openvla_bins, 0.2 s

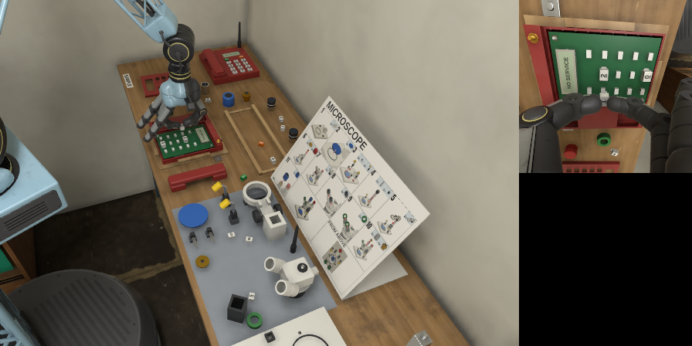R -242 -145 1324, -11 70 71, -92 20 -35, 6, tips 0 -17 158, 30 111 168, 0 12 160, -30 117 164. Base. Camera 933, 5 -69 -72

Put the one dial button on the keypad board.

127 131 134 128 128 128 0 128 128 128 128 128 128 128 128 128 128 128 128 128 128 128
